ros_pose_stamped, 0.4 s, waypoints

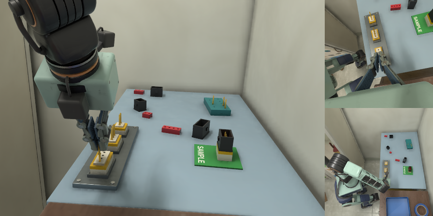R 351 -92 80, 19 50 -85, 93 -36 0, 3. Base. Camera 306 -566 301, 31 90 -32, 95 -31 4
pose: {position: {x: 0.3508, y: -0.0919, z: 0.0800}, orientation: {x: -0.791, y: -0.545, z: -0.230, w: 0.156}}
gripper: {position: 0.0025}
base: {forward: 0.0000, left: 0.0000, turn_left: 0.000}

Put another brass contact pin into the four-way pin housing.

pose: {position: {x: 0.3506, y: -0.0916, z: 0.0665}, orientation: {x: -0.791, y: -0.545, z: -0.230, w: 0.155}}
gripper: {position: 0.0000}
base: {forward: -0.0001, left: -0.0001, turn_left: 0.000}
